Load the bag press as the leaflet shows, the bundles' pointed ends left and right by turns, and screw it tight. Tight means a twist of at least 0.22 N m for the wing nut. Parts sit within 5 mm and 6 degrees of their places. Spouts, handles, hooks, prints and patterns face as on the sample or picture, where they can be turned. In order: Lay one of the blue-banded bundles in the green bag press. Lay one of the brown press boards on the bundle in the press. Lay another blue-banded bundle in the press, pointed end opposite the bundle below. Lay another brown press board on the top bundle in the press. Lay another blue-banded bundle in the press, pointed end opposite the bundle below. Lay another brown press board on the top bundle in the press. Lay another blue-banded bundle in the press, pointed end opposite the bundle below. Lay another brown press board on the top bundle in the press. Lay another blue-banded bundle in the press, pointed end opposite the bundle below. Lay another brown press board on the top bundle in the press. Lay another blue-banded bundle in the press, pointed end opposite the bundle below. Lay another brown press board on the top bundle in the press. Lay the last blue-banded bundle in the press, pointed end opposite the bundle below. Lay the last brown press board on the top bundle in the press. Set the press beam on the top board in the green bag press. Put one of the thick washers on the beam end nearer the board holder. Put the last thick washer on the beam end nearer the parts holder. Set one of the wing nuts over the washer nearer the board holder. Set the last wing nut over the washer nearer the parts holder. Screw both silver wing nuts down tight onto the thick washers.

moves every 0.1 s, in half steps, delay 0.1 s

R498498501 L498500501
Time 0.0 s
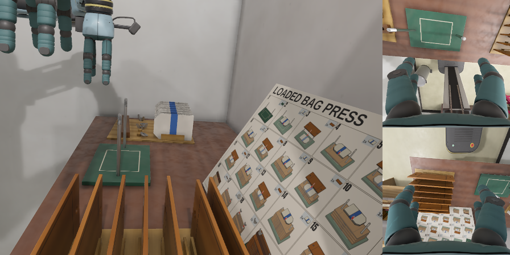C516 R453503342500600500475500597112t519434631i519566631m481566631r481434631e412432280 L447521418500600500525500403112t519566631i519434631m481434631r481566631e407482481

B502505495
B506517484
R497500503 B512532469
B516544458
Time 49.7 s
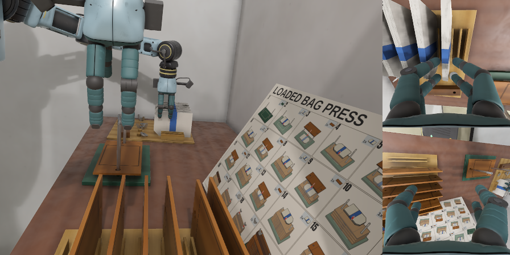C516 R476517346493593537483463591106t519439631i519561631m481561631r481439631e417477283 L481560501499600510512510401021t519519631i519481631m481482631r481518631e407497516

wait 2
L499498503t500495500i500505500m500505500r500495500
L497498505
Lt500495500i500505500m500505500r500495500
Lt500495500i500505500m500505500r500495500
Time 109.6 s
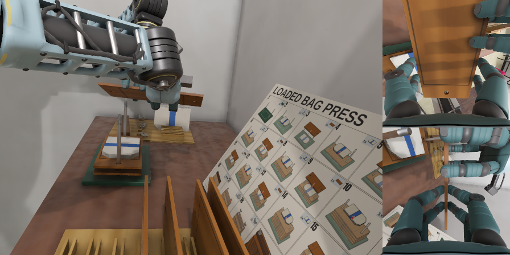C516 R489526406502537593501407537000t519492629i519507630m481507630r481492630e434496300 L471529418498592462499462408106t519561631i519439631m481438631r481561631e426498497

Rt500514493i500476486m500476485r500524486
R497500499t500501500i500501500m500499500r500499500 Li500523504m500525504
Rt500498500i500502500m500502500r500498500
Rt500496500i500504500m500504500r500496500
Rt500489500i500511500m500512500r500490500
Rt500474500i500526499m500527499r500476500
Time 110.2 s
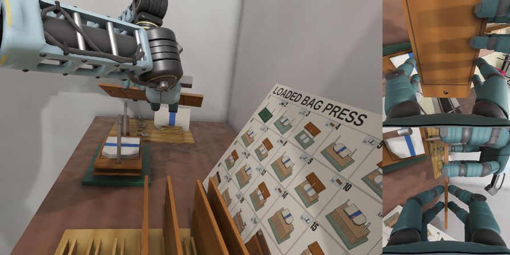C516 R489526406502537593501407537009t519487630i519512631m481512631r481487631e434496300 L471529418498592462499462408106t519560631i519438631m481438631r481561631e426498497

R496498495t500479501i500522500m500523500r500479500
R496494487t500487501i500515500m500515500r500485500
R496486468498500501500r500494500 L496498501
R495478445496500499500m500501500 L495498504502502499500
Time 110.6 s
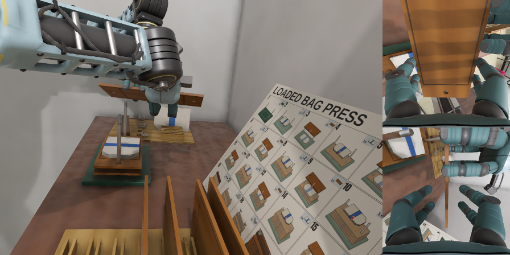C516 R489525404502537593501407537049t519467631i519533631m481533631r481468631e433496299 L471529418498592462499462408106t519560631i519438631m481438631r481561631e426498497

R491474425487498500500 L490498509503512497500
R486476414476494497500 L488498514506526494500
R479480406463490497500 L484498522508538491500
R475484399455488495500e472444465 L482498529510544491500
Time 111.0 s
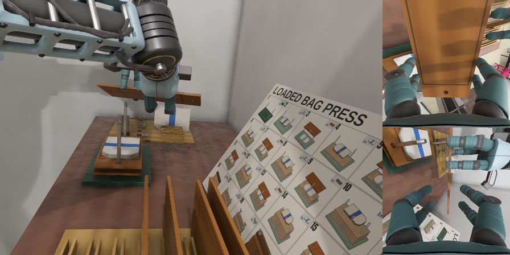C516 R487522391500547589499411547050t519467631i519533631m481533631r481467631e428491293 L470529420496593464488464407106t519560631i519438631m481438631r481561631e426498498

R470484390451486496500e471444467 L480498531512548490500
R469484386448486495500 L479498534512548490500
R468484382448486495500 L478498532512550490500
R468484382446488496500 L478498532512550490500
